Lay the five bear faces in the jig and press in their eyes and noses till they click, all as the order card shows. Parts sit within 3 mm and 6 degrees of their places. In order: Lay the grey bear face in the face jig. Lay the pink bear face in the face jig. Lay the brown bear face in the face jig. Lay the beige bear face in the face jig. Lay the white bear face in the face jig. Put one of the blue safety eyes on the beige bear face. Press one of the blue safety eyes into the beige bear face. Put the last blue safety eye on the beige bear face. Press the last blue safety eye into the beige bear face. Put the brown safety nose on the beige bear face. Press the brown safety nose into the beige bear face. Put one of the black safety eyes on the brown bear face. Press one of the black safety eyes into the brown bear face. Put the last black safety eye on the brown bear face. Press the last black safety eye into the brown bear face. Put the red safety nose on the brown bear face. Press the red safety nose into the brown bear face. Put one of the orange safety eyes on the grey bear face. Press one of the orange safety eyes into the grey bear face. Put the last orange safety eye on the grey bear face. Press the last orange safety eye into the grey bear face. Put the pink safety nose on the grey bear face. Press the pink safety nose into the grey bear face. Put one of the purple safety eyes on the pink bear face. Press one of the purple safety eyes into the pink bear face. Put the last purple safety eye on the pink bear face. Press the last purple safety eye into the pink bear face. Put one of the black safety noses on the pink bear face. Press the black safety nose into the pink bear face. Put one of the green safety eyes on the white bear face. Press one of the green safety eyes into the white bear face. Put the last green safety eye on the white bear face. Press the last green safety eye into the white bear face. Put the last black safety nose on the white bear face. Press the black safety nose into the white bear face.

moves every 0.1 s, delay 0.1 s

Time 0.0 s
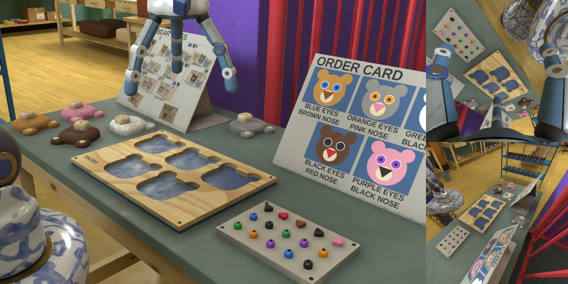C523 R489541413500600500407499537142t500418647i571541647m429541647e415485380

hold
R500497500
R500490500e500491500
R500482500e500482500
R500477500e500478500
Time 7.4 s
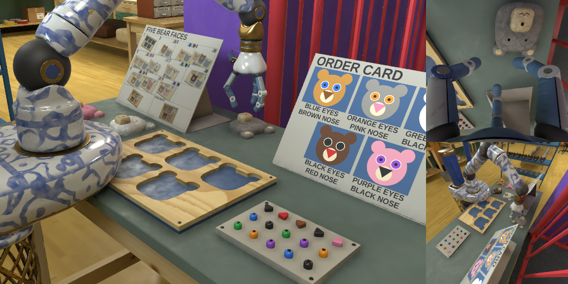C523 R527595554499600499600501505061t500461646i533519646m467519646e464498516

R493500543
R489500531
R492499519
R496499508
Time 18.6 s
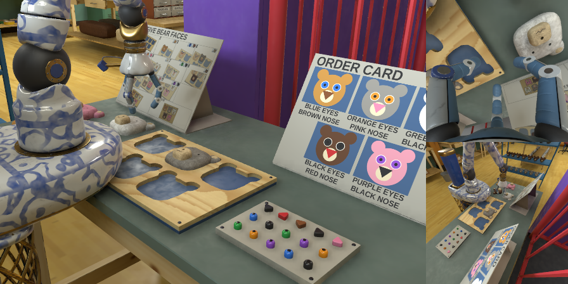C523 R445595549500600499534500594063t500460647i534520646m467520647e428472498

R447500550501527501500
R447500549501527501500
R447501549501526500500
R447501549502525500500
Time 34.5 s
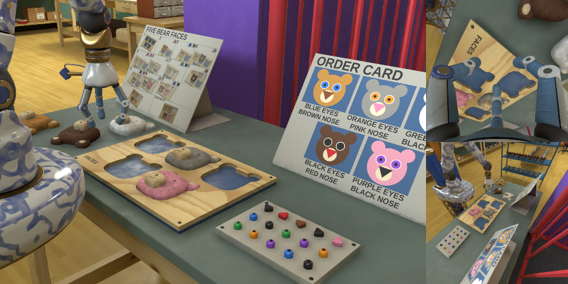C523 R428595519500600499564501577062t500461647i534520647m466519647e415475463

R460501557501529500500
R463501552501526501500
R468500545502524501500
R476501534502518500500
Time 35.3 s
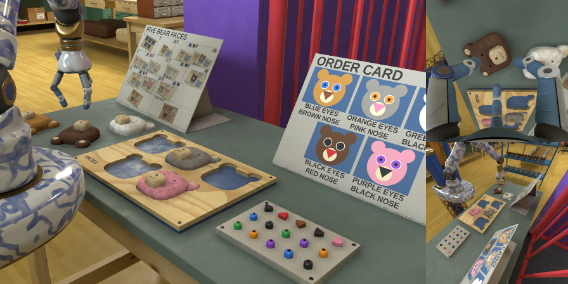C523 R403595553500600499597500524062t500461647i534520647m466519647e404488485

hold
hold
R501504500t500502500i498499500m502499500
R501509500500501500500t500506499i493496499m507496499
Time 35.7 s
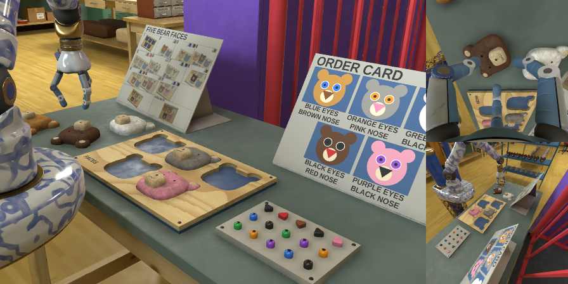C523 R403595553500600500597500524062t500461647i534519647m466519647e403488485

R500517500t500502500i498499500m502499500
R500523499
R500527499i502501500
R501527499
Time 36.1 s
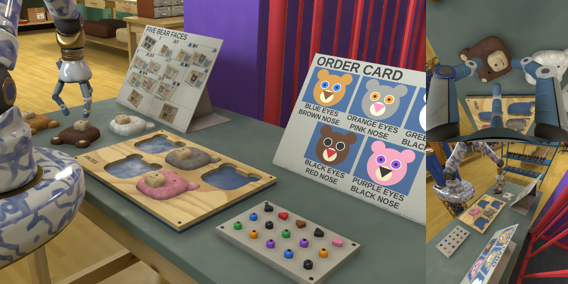C523 R403603553500600500597500523056t500464647i531518647m469518646e403490488

R500519500
R500511500
R500505500
hold
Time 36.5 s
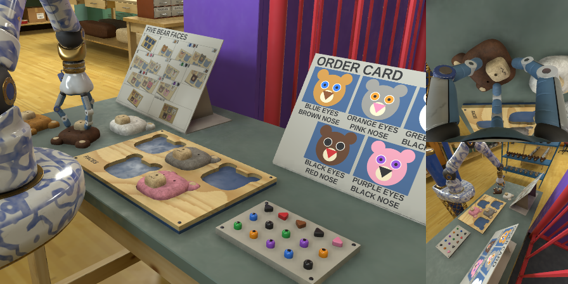C523 R403611553500600500597500523057t500463647i532518646m469518646e403494491

hold
hold
Rt500505500i496498500m504498500
hold
Rt500505500i496498500m504498500
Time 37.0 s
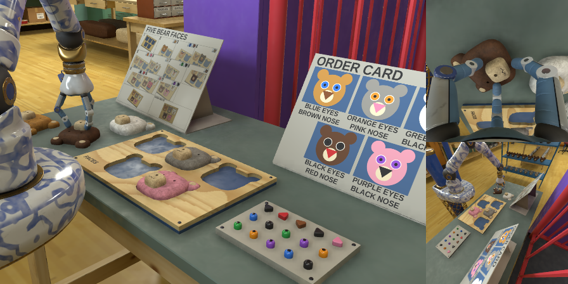C523 R403611553500600500597500523053t500466647i530517646m470517647e404494492

Rt500505500i496498500m504498500
Rt500505500i496498500m504498500
Rt500505500i496498500m504498500
Rt500505500i496498500m504497500
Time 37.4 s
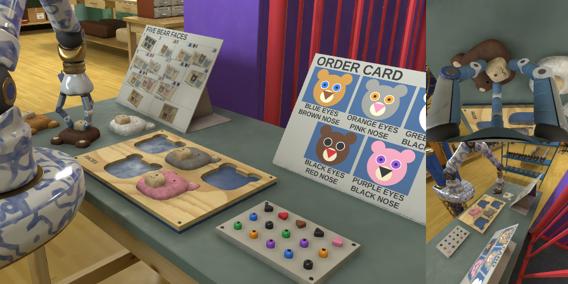C523 R403611553500600500597500523042t500472647i525515646m475515647e404494492

Rt500500499i496498500m499500500
Rt500505498i495497498m506496498
Rt500513495i487492494m515491493
Rt500516494i484490492m519489491
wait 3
R500497500
R500493500
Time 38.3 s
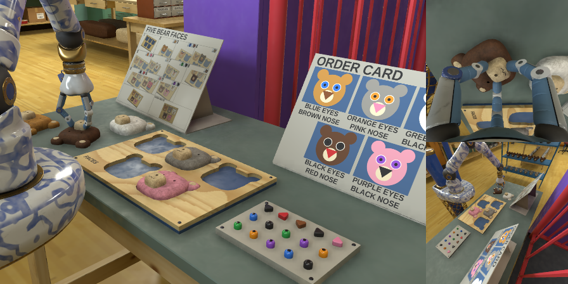C523 R403611553500600500597500523037t500475646i523513646m476514646e404494492

R501486499500498500500
R501477498500493500500
R505470492500485500500
R511469483499478500500
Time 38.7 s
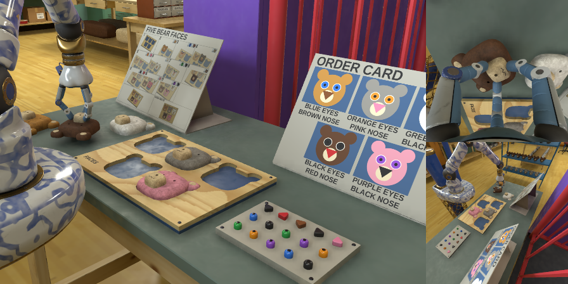C523 R404603552500600500595500530037t500475646i523513646m476514646e404491489

R517474473499472500500i483491492m518489491
R521483466499468500500t500517493i481489491m520487490
R524491463499464500500t500518492i478488489m523486488
R525496462499461500500t500519491i478487488m524485487
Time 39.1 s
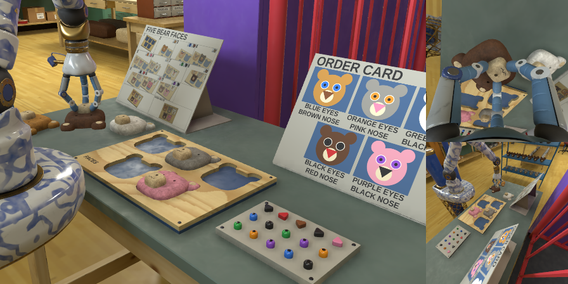C523 R411594541500600500574500567037t500475646i522513646m476514646e409482477

R525499461499459500500
R524500461499457500500
R524500461499456500500
R524500461499456500500
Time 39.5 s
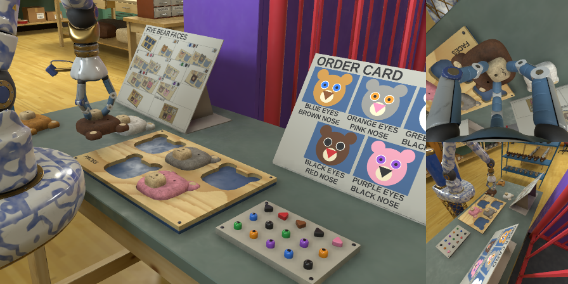C523 R422593524500600501520499598036t500475646i522513646m476514646e416476465

R525500461499456500500
R525500460499455500500
R524500461499457499500
R524500461499458499500
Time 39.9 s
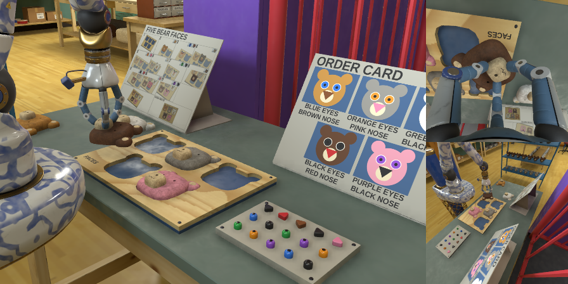C523 R433594508499600501457499590036t500475646i522513646m476514646e419472454

R524502462499461500500
R523507463499464500500
R519514470499467499500
R511520482499472499500
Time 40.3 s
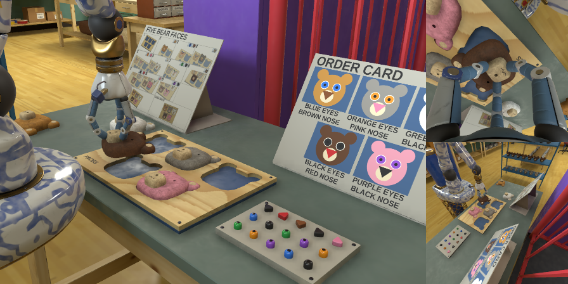C523 R444596492499600501415499553036t500475646i522513646m476514646e419470446

R505521492499478500500
R502516497499487500500
R500509499500494499500
hold
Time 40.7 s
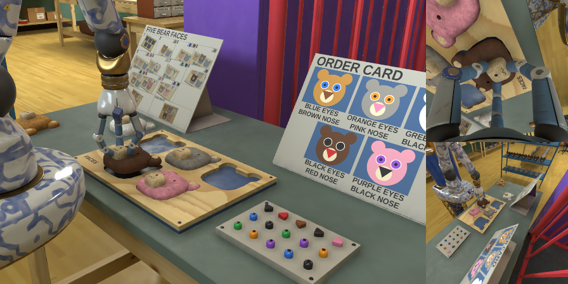C523 R446604488499600500404499528036t500475646i522513646m476514646e426473448

Rt500513495i484491493m518490492
Ri485491493m517490492
hold
R500500500
R501501499
R501503499
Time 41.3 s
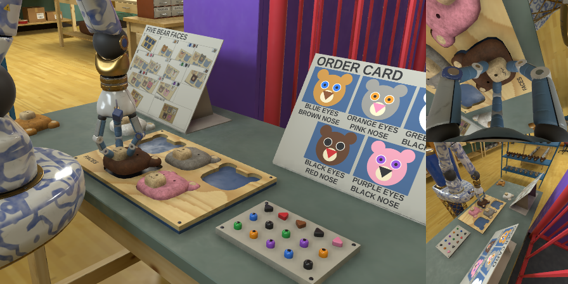C523 R446604488500600500404500527037t500475646i522513646m476514646e427473448

R501504499
R500505500
R500505500
R500505500
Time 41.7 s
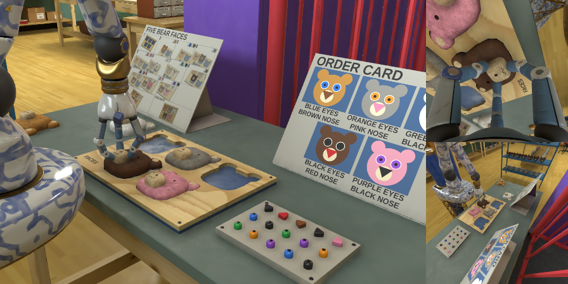C523 R446606488500600500404500527037t500475646i522513646m476514646e428474450

R500505500
R500505500
R500505500
R500504500
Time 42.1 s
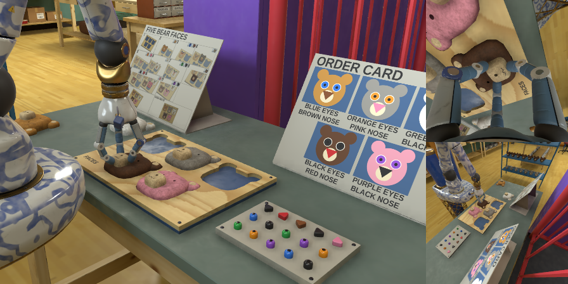C523 R446608488500600500404500527037t500475646i522513646m476514646e430475451

R500500500i484491493m518489492
Rt500515494i482490491m520488491
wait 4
Rt500514495i484491493m518489492
R500500499t500506498i493496497m508495497
Rt500499500i500500501m500500501
Ri501500500m499501500
R500500500t500499500i501501500m499501500
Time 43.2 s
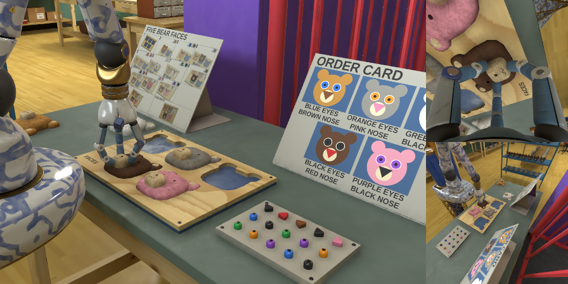C523 R446609488500600500404500527040t500473647i524514646m475515647e430475452

Rt500498499i502501499m499501499
Rt500496500i503502500m497502500
Rt500489500i509505500m491505500
Rm492504500
Rm495502500
hold
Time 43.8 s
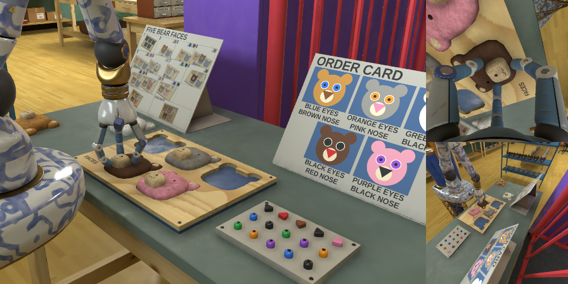C523 R446609488500600500404500527058t500463646i531519646m468519647e430475452

hold
hold
R500499500
R500498500
R500497500
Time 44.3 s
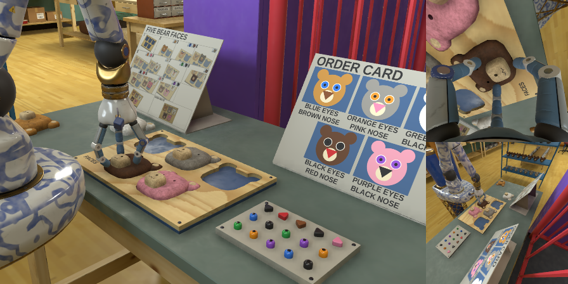C523 R446609488500600500404500527062t500461646i533520646m466519647e430475452

R500495500
R499488500
R498480501
R489475510500502500500
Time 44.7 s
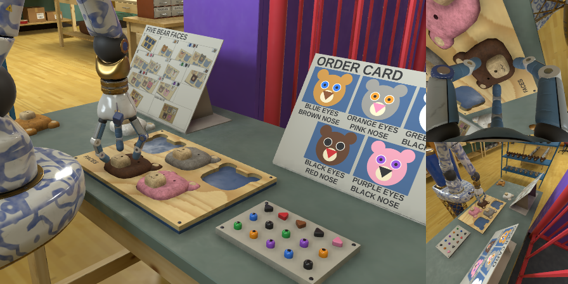C523 R446605488500600500404500527062t500461646i533520646m466519647e428474449

R476475524500506500500
R464481538500510500500
R455490546500514501500
R451497549500518501500
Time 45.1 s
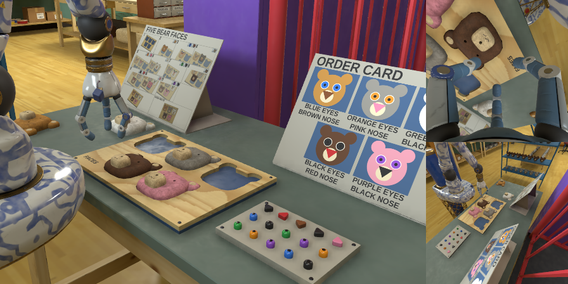C523 R434595500501600500407501538062t500461646i533520646m466519647e419471447

R450500550501521501500
R450501550501523501500
R450501550501524501500
R450500550501525501500
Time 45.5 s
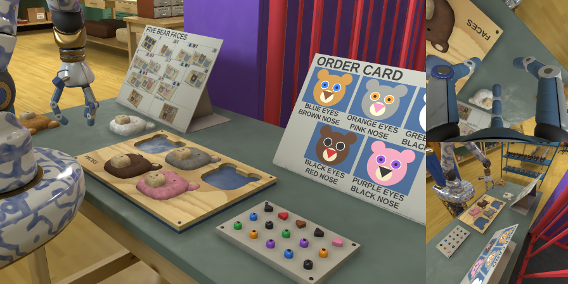C523 R412595520500600499424501565062t500461646i533520646m466519647e417474460

R450500549501525501500
R450501549501526501500
R451501550501526501500
R451501550501525500500
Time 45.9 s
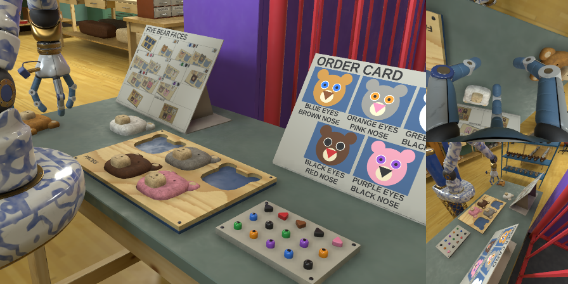C523 R390595541500600499453501588062t500461646i533520646m466519647e410482477

R451501550502524500500
R450501550502523500500
R450501550501522500500
R455501545501520500500
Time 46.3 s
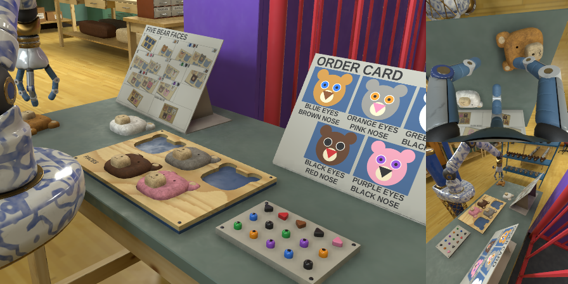C523 R369595561500600499486501599062t500461646i533520646m466519647e398495492

R462501539502517500500
R472501529502513501500
R482502519502508501500
R492501510
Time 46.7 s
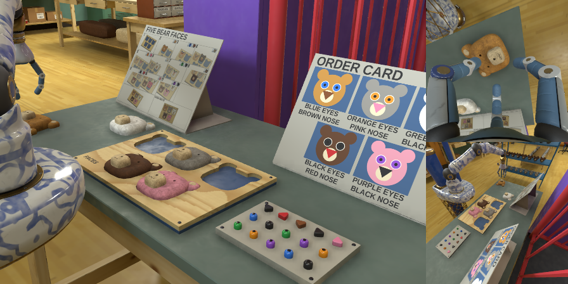C523 R353595576500600499509501600062t500461646i533520646m466519647e385513502

R498500504501501500500
hold
hold
R502504499t500501500m501500500
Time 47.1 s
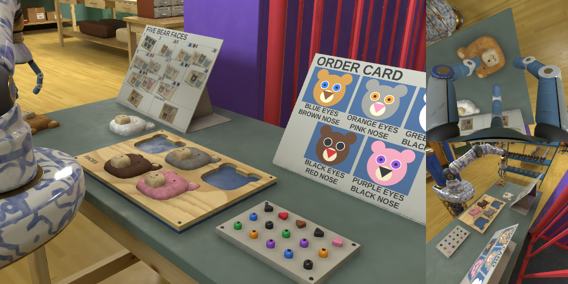C523 R352595577500600500510500599062t500461646i533520646m466519647e383516504

R503508496t500502500i498498500m503499500
R505516493t500506499i493495499m508496498
R507523492t500501500i499499500m502499500
R506527494m499501501
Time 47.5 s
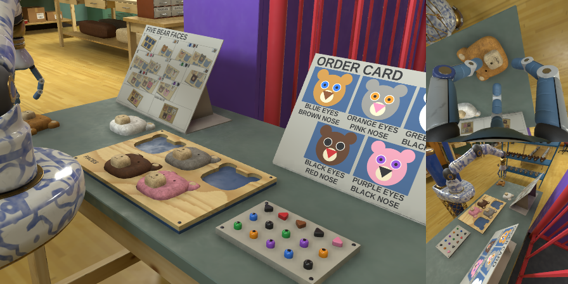C523 R354600575500600500510500599053t500465646i530517646m471517646e384515503

R504527496m497502501
R502521498
R501513499m499500500
hold
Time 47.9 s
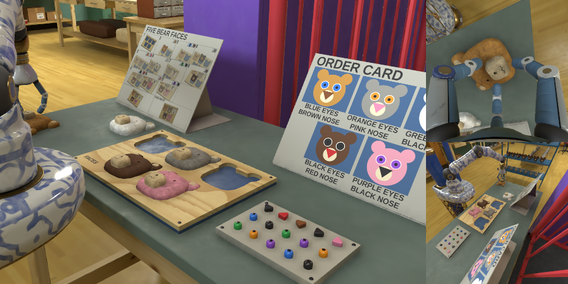C523 R355610574500600500511500599057t500463646i532518646m468519647e385517504

R500501500
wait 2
Rt500502500i499499501m503499500
Rt500504500i497498501m505497500
Rt500504500i496498500
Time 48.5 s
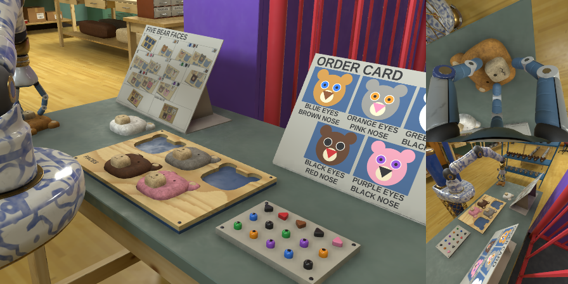C523 R355611574500600500511500599056t500464646i532518647m469518647e385517505

Rt500504500i495498500m504497500
Rt500504500i495497500m505497500
Rt500504500i496497500
Rt500504500i496497500m505498500
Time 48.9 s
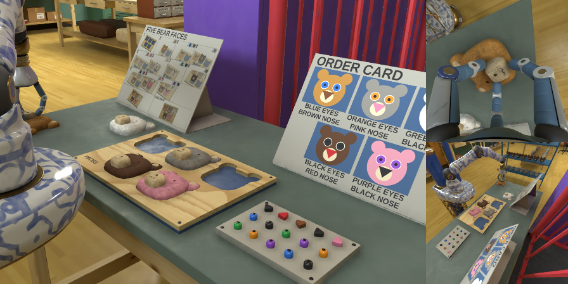C523 R355611574500600500511500599042t500470646i525515647m475514647e385517505

Rt500502500i495497500m501500500
Rt500501500i498499499m502499499
Rt500508497i490494495m511493495
Rt500514495i483490492m519489491
Ri483490492
Rt500515494i481490491m520489490
Rt500514495i483491493m517490492
R500498499t500513495i484491493
R500492499
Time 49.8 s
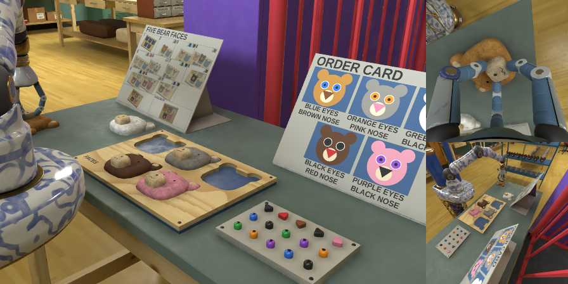C523 R355611574500600500511500599037t500472646i523513646m478513646e385517504

R500485500
R504473498500499500500
R511465494500496500500
R524466487500492500500
